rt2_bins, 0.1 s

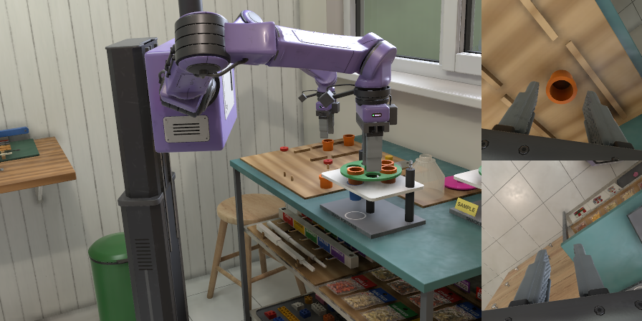R 455 -355 266, 0 0 -100, -6 100 0, 32. L 404 603 74, 0 0 -100, 35 94 0, 57. Base. Camera 324 -1486 634, -11 95 -30, 99 10 -7

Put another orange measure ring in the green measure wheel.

0 128 128 128 128 128 128 169 129 128 123 128 128 128 99 128 128 128
